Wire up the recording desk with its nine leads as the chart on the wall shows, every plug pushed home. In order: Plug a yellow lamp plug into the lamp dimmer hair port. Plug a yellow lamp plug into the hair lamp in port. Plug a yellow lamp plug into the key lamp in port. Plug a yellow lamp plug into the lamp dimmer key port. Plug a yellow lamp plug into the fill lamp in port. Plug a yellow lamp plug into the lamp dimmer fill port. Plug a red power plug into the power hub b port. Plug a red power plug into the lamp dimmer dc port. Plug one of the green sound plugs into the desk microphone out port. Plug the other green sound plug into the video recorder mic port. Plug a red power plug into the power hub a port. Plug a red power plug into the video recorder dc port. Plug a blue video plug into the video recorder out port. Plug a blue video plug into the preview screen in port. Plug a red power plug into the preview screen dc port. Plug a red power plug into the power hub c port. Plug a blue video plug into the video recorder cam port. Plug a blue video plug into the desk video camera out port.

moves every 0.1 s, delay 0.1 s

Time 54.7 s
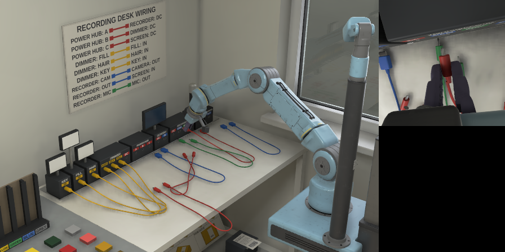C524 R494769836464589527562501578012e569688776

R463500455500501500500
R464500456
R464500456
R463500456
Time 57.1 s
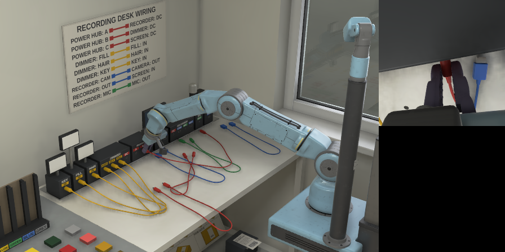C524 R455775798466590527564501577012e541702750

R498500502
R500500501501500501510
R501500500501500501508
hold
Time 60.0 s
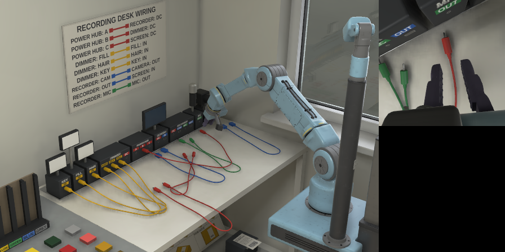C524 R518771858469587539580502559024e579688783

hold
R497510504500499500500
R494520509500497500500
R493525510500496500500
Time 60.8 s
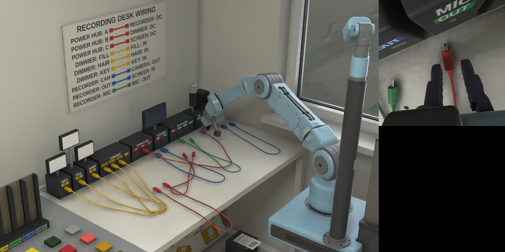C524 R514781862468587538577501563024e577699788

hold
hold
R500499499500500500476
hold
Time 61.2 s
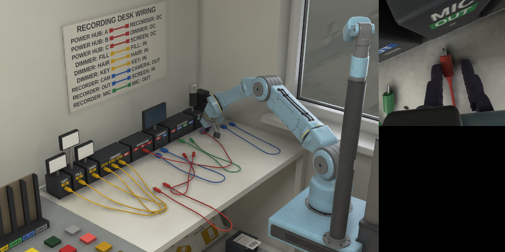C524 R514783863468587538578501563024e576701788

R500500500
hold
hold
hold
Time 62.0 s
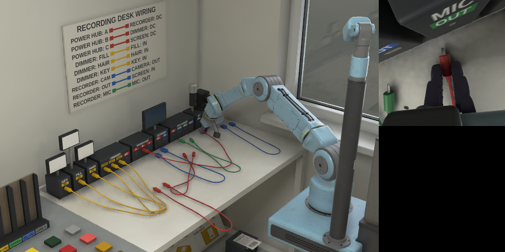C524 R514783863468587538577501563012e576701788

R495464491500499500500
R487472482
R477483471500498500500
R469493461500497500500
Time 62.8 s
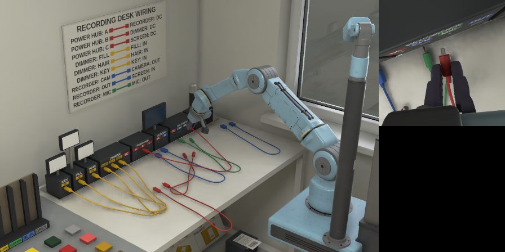C524 R498769841466587536574501567012e568687774

R464501455500497500500
R464500456500497500500
R465500457500497500500
R465500457
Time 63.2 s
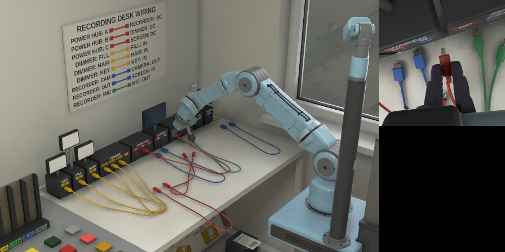C524 R483769822464587535571501570012e558685762

R465500456500498500500
R465500457500497500500
R465500458500497500500
R464501456500497500500
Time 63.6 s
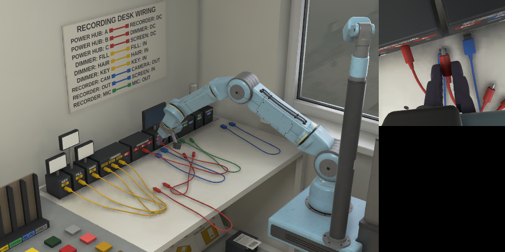C524 R468769803463587533568501573012e548687749

R464500455500497500500
R465501457500497500500
R469503464500497500500
R474507472500498500500
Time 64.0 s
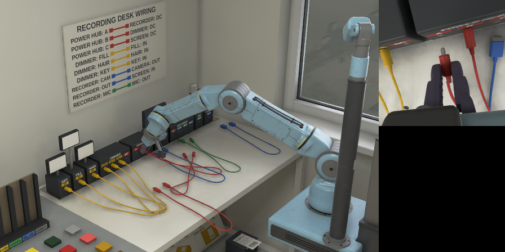C524 R452769783462587532565501576012e540692738

R482512486
R489516496
R495513501
hold
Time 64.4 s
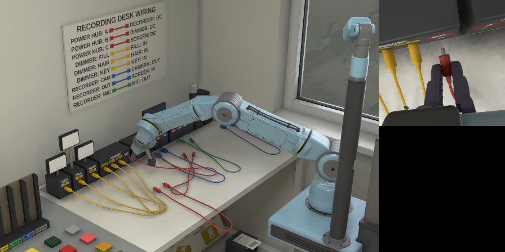C524 R444774776461587531564501577012e535700734

hold
hold
R498499503
R495499506
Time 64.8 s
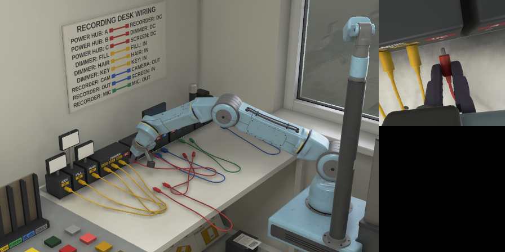C524 R444775776461587531564501577012e535701734

R494500507
R495500505
R495500504
R494500506
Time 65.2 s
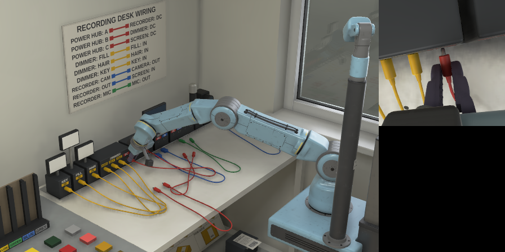C524 R442775778461587531564501577012e534705736

R493500506
R492500507
hold
hold
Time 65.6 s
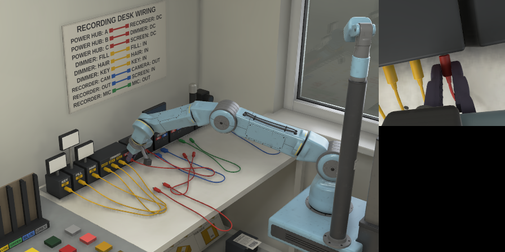C524 R440775779462587530564501577012e533709737

R498500502
R500500501501500501510
R500500501501500501508
hold
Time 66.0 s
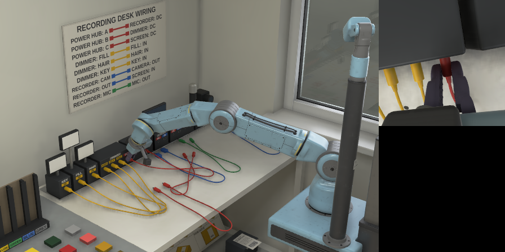C524 R440775779462587530564501577012e533709737

hold
hold
R501497498
R502492496500500500504
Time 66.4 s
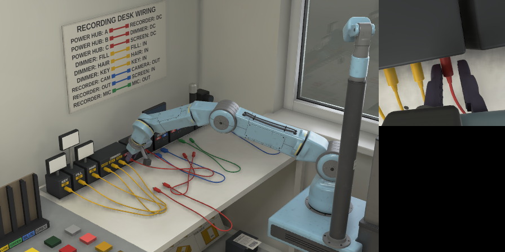C524 R440775779461587531564501577020e533708737

R507483495
R513478498500501500500
R524482513500504500500
R534492528500507499500
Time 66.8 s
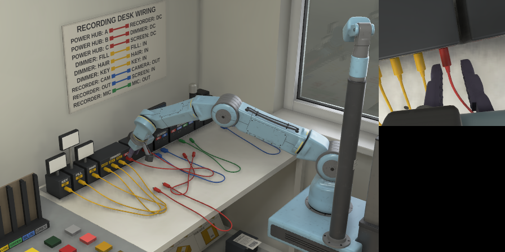C524 R443769778461587531564501576024e536700735

R539498537499509499500
R540499537499509500500
R539500536499509500500
R540500537499509499500
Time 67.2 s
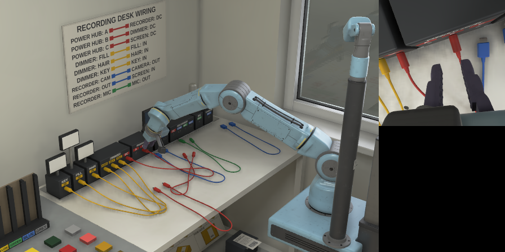C524 R458766792465587535573502568024e542690740

R539500537499509499500
R539499537500509499500e517489519
R539500537500509499500e517491519
R539500536499509499500
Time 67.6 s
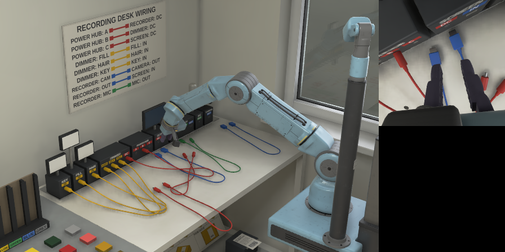C524 R476766809471588538582501558024e549684748

R539500536499508499500
R539500536500508500500
R536504532500508500500
R530508528499508499500
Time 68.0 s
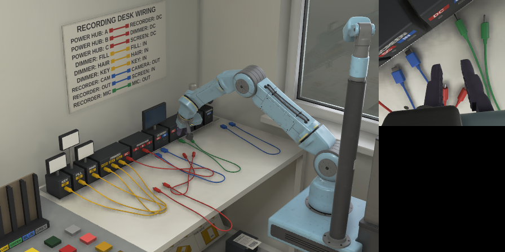C524 R492766825477588541588501547024e556681756

R523512522499506499500
R517512516500503500500
R509508508
R503503502500501500500
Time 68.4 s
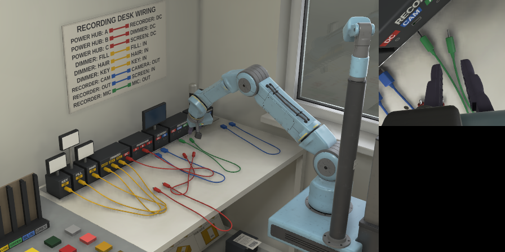C524 R503771834481589542592501539024e559683762

hold
hold
R498511505500499500500
R496521509500498500500
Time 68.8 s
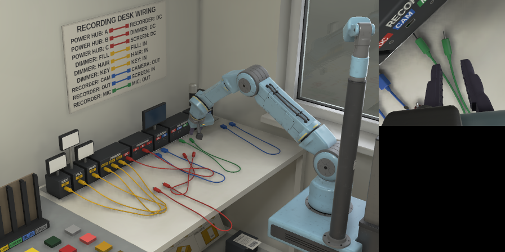C524 R503771835481589542592501538024e559683762

R496523511500498500500
R497518509501498500500
R498515507
R498512505
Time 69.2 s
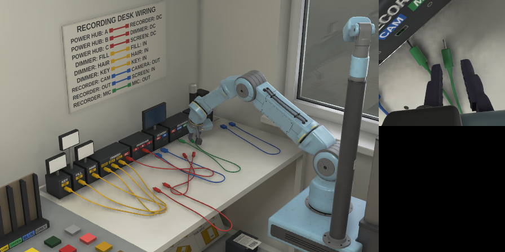C524 R502780839480589542591501541024e557691767

R499506503
hold
hold
R500500500500500500476
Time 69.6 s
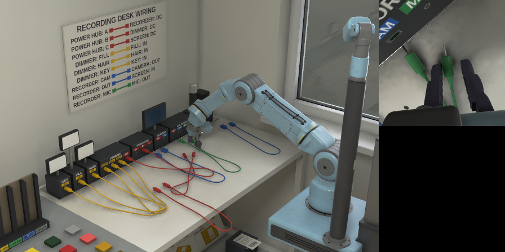C524 R501783841480588542591501541024e557694768

hold
hold
hold
hold
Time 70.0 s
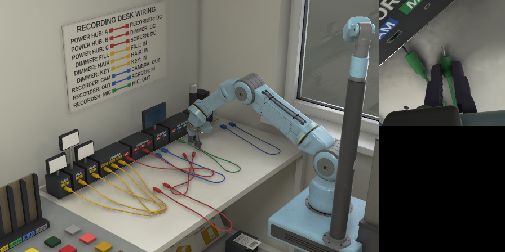C524 R501783841480588542591501541013e557694768

hold
hold
hold
R500487500
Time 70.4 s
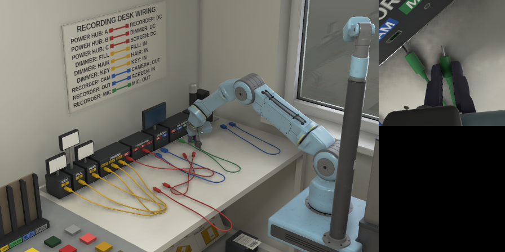C524 R501783841480588542591501541012e557694768

R501474501
R503467503500499500500
R506470508500497500500
R513480518500491500500
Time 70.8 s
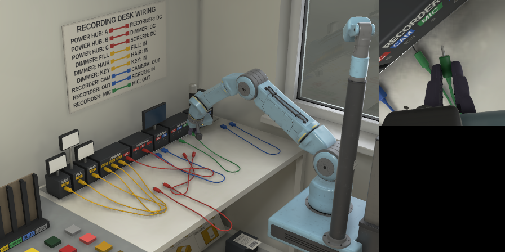C524 R502772841479588542591501542012e559689767

R520492526499485500500
R524499532499483500500
R525501532500483500500
R524501531500483501500
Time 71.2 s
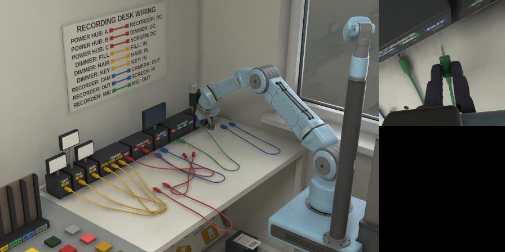C524 R510769853472589536580501561012e571688778

R523501530500484501500
R517504525500488501500
R509508516500492500500
R502513510500496500500
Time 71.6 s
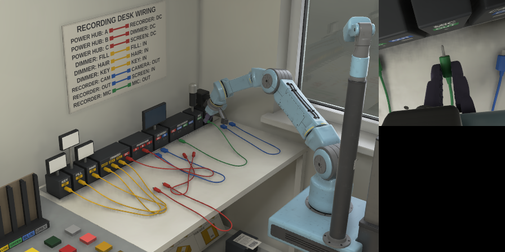C524 R518770864464588530565501576012e584694790

R498515507
R497511503
hold
hold
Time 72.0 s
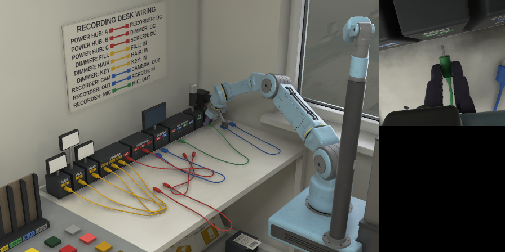C524 R518775867463588529564501577012e585701793

hold
hold
R496500503
R493499507499500499500
R493500506
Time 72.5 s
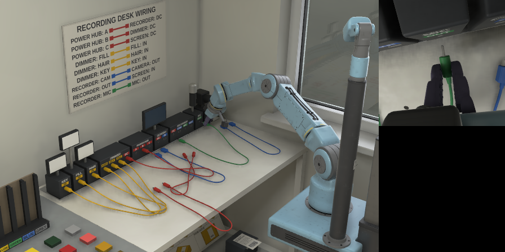C524 R518775867463588529564501577012e584702793

R494500505
R494499506501500500500
R493500506
R491500507
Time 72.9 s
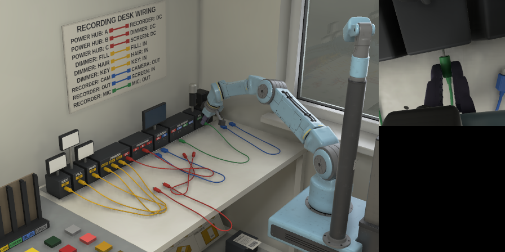C524 R515774870464589528564501577012e581707793

R491500507
hold
hold
hold
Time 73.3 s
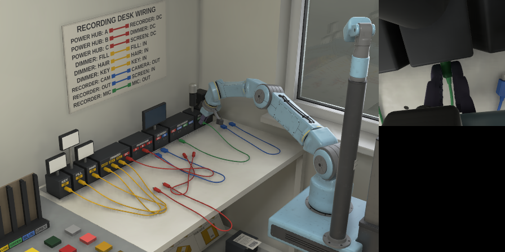C524 R513774871465589528564501577012e578712794

R497500502
R499500501501500501510
R500500500501500501508
hold
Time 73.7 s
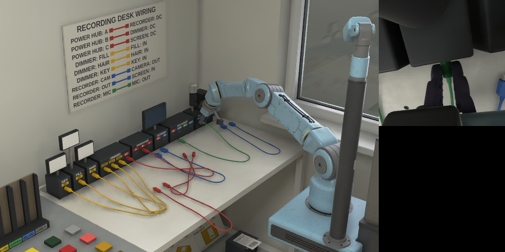C524 R513774871465589528564501577015e579711793

hold
R500500500
R500497498
R501492495500500500504
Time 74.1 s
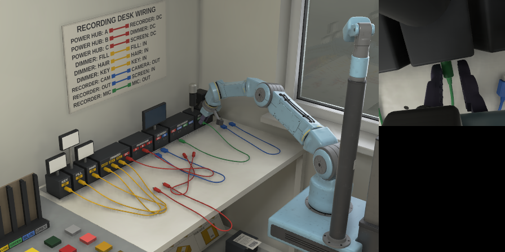C524 R513775871464589529564501577020e579710793

R503484491
R503480485500501500500
R491486473500503500500
R478495460500504500500
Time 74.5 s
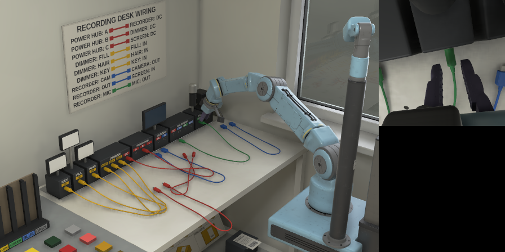C524 R514769867464589529564501576024e581701791

R471501455500505500500
R471500455499505500500
R472502457499505499500
R475506460500505499500
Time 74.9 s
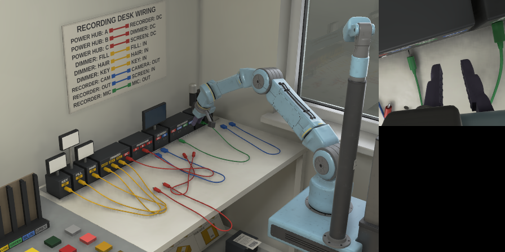C524 R503768849466589531570502572024e573690780

R480509468500504500500
R486509478
R494507490500501500500
R498503497
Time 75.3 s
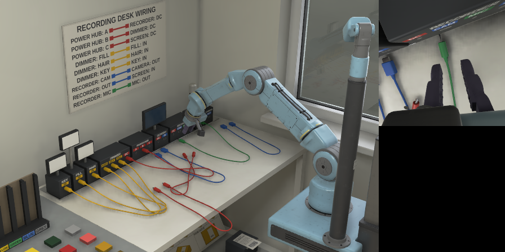C524 R495771835468589533574501568024e565687771

hold
hold
hold
hold
R497510503500498500500
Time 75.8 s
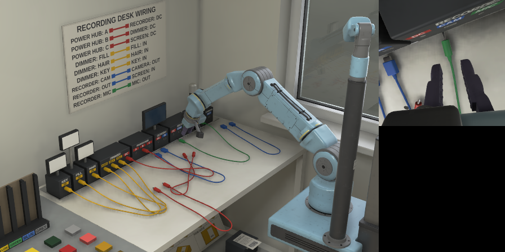C524 R494772834468589533574501567024e564687770

R495520506500496500500
R494524508500495500500
R495519507500496500500
R496514505
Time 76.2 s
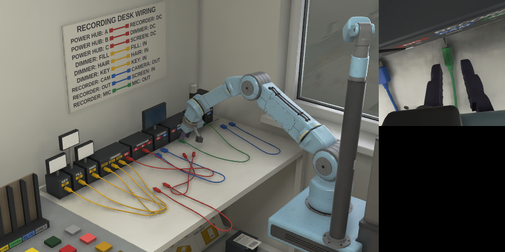C524 R492779837467589531570501571024e563693774

R497511504500499500500
R499506503
hold
hold
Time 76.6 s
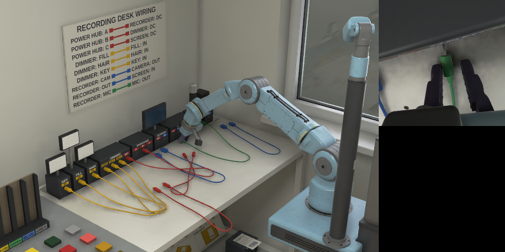C524 R491783838466589530569501572024e562698776

R500500500500500500476
R500500500
hold
hold
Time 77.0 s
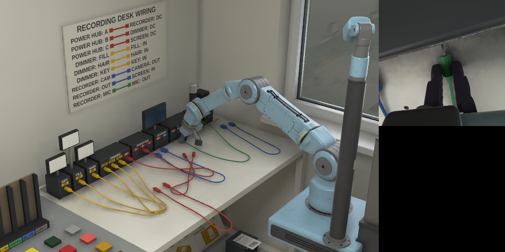C524 R491783838466589530569501572013e562698776

hold
hold
hold
hold
R508490497
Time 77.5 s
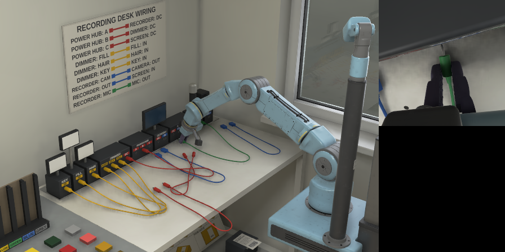C524 R491783838466589530569501572012e562698776

R516482497
R525480509500497500500
R528487523500494500500
R520493525499494500500
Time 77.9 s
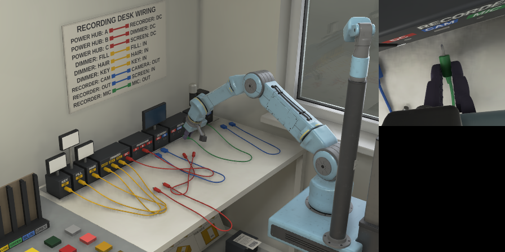C524 R497777839466589530568501574012e567691777

R507496518
R500499509500499500500
R501499504
hold
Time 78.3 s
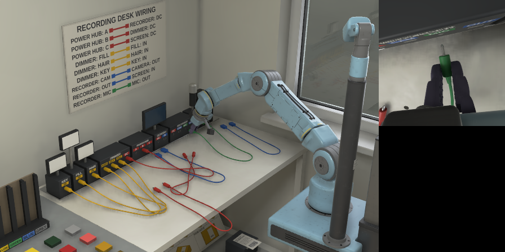C524 R502775847464589528564502577012e574693783

hold
hold
hold
R499500499
hold
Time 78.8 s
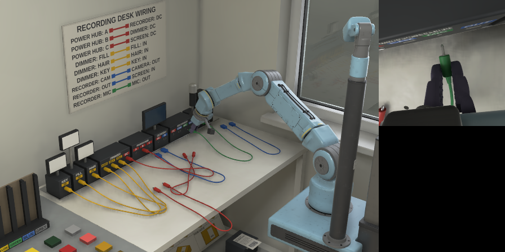C524 R503775847464589528564501577012e574693783

hold
hold
R496500503
R493500506
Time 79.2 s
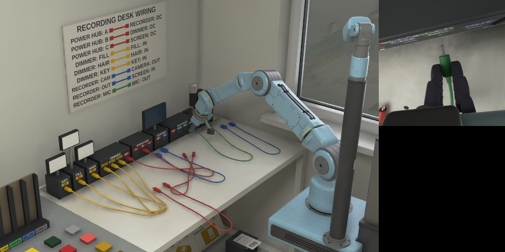C524 R502775847464589528564501577012e574693783

R493501506501500500500
R495500505
R494500505
R493500506
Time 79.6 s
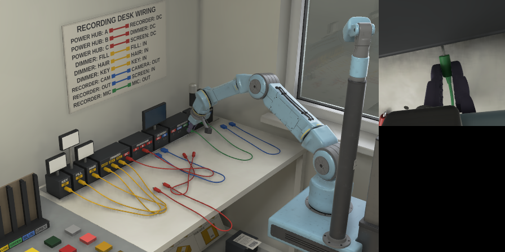C524 R500775849464589529564501577012e572697783

R491500506
R491500506
R492500506
hold
